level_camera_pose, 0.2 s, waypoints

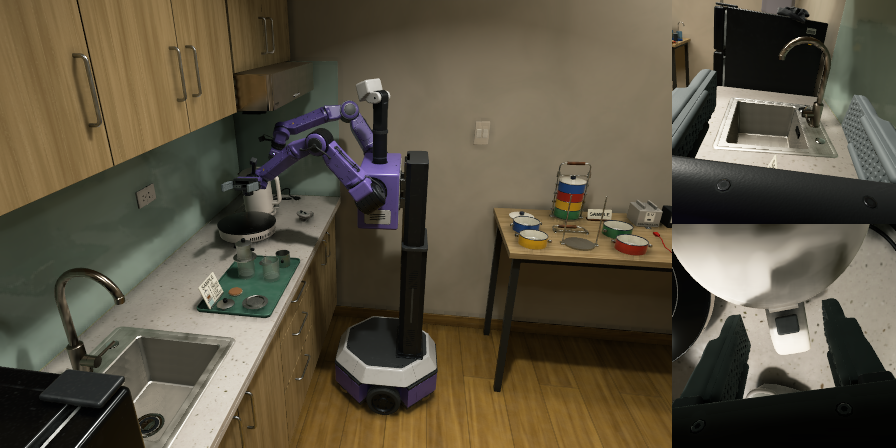R -338 629 2178, -35 93 15, 11 -12 99, 55. L -386 536 1614, -24 -15 -96, -97 3 24, 94. Base. Camera 1705, -1 39 92, 100 2 0
R415657794465593515511488599055 L403634653476485404403503524094 B500500500

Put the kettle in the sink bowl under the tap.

R416675797480597514509488599055 L403634653476485404403504524094 B500500499
